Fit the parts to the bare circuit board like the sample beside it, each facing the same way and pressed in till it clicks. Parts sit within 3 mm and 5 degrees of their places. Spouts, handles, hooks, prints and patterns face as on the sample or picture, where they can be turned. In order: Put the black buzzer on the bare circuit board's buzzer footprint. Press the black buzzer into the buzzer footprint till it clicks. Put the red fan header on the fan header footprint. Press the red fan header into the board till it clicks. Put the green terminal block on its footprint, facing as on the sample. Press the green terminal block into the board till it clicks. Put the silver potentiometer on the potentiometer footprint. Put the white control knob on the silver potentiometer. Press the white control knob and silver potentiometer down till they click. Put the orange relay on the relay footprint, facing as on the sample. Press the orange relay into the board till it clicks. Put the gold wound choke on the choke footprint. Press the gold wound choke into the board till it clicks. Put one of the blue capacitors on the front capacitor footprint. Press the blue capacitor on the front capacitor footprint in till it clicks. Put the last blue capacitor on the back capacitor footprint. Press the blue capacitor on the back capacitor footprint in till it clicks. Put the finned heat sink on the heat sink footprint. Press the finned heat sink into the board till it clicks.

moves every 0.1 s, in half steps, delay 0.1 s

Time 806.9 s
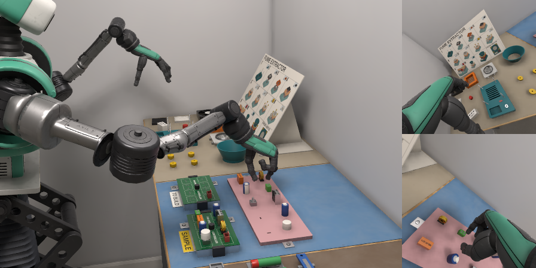C520 R535640545498600500599502516011t515528625i516565626m506544574r490541566l478539559e462590472 L452596656500600500406500467096t515512623i521394624m504394625r487393622l472396602e363601661

R510514502
hold
hold
hold
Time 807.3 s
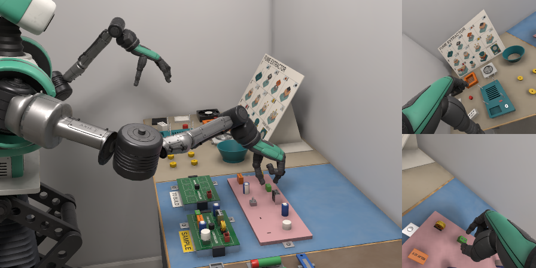C520 R540644546499600500599501516012t515528624i516565626m506544574r490541566l478539559e462591475 L452596656500600500405500467096t515512623i521394624m504394625r487393622l472396602e363601661

R498508500
R496516501
R498520502
R500518500t500503500i500496500
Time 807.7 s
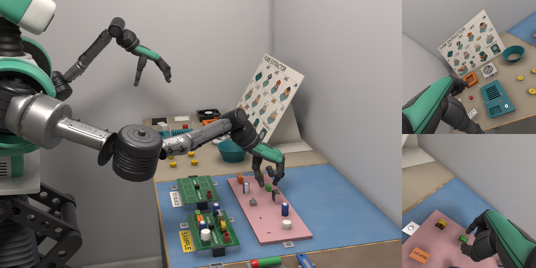C520 R540647547499600500599501516012t515528624i516565626m506544574r490541566l478539559e462592475 L452596656500600500405500467096t515512623i521394624m504394625r487393622l472396602e363601661

R500512500t500505500i500494500
Rt500505500i500493500
R498500500t500505500i501493500
Rt500504500i501493500
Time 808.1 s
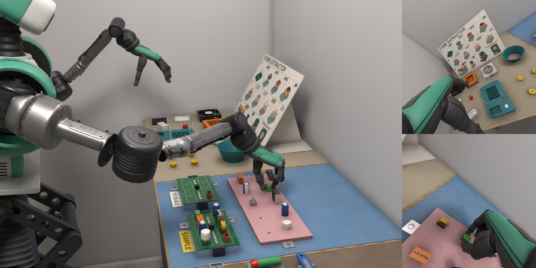C520 R540649547499600500599501515004t515532624i516559626m506544574r490541566l478539559e462593476 L452596656500600500405500467096t515512623i521394624m504394625r487393622l472396602e363601661

Rt500501500
R500500500t500504498i501493497
Rt501508497i502489495m500500497r500500498l501501498
R500498500500502500500t501512496i502488494r500500497
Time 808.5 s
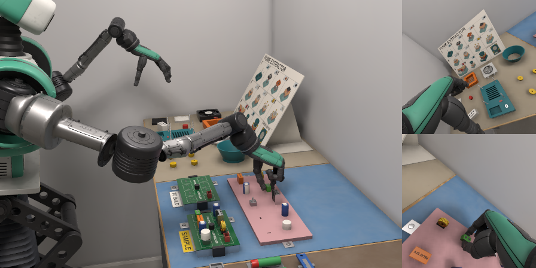C520 R540649546499600500599501515002t515533624i516556626m506544574r490541565l478539559e462593475 L452596656500600500405500467096t515512623i521394624m504394625r487393622l472396602e363601661

R498478500i502489496m500500497l501500497
R496458501500504500500m500500497r500500497l501500498
R489450502500514500500m500500497r500500497l500500498
R483454503500524500500m500500497l500500498
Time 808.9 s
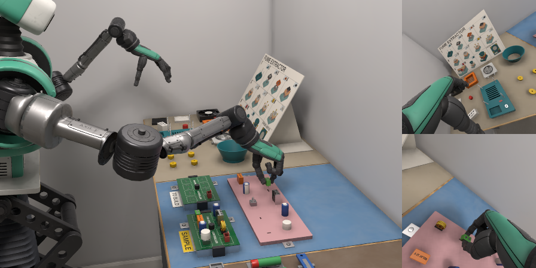C520 R539643547499600500599501512001t515534624i517556626m506544569r490540562l479539556e462591475 L452596656500600500405500467096t515512623i521394624m504394625r487393622l472396602e363601661

R477470506500538500500m500500497r500500497l500500498
R470490509500550500500
R461500511500558500500t502511497m500500497r500501497l500501498
R455502512500566502500e507498548
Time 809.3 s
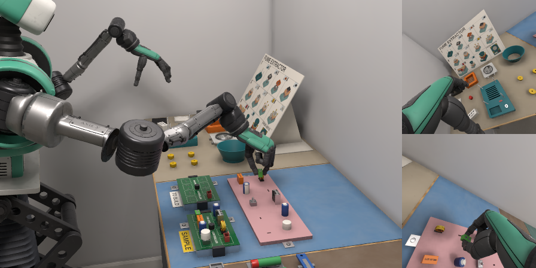C520 R534638548500600501598500481001t515534624i517556626m506544566r490540559l479540554e463590478 L452596656500600500405500467096t515512623i521394624m504394625r487393622l472396602e363601661

R451502513500574502500e514478557
R448500515498578502500m500501498r500501498l500501498e514462566
R448500515498582502500e511458571
R448498515500582502500e507458572
